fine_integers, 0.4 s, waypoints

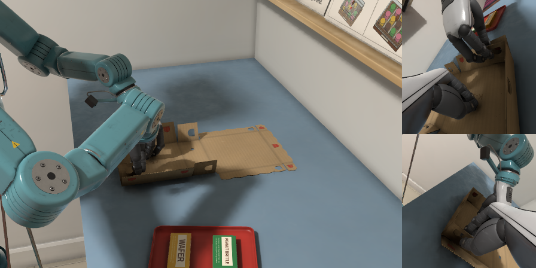R 418 -88 843, 0 0 -100, 12 99 0, 0, tips 15 40 124, 21 51 125, 4 50 124. L 458 13 815, 0 -1 -100, -65 76 -1, 0, tips 13 -45 123, 21 -48 125, 4 -48 124. Base. Camera 291 -1071 1475, 24 84 -48, 96 -27 0
41806,-8785,84331,-1856,-31360,-8,0,1511,3953,12359,2138,5109,12490,418,5007,12444,45829,1321,81498,10854,-29459,113,0,1318,-4475,12277,2081,-4835,12461,450,-4794,12379,0,0,0

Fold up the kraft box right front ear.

41766,-8811,84182,-1838,-31366,14,0,1509,3832,12368,2122,5241,12503,416,5161,12453,45671,1421,80993,10837,-29434,-17,21,1876,-7070,10969,1913,-3049,11535,495,-4023,11935,1,9,3
